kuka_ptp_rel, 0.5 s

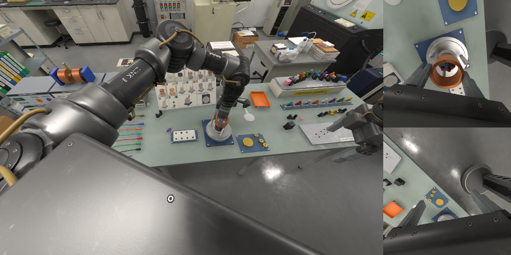R joints 130 39 -128 115 -68 22 -110, 480 -310 1181, 0 0 -100, -100 0 0, 110. L joints 96 1 -117 74 -66 13 -105, 573 57 1004, 0 0 -100, -100 -1 0, 72. Torso joints 862. Base. Camera 116 30 1546, 51 23 -83, 41 -91 0

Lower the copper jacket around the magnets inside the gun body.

R: PTP_REL {A1 -0.02, A2 -0.09, A3 0.03, A4 -0.03, A5 0.00, A6 0.02, A7 0.06}
L: PTP_REL {A1 -1.26, A2 -0.16, A3 -0.60, A4 -0.74, A5 0.83, A6 -0.73, A7 -0.38}
L: GRIP(63.5)
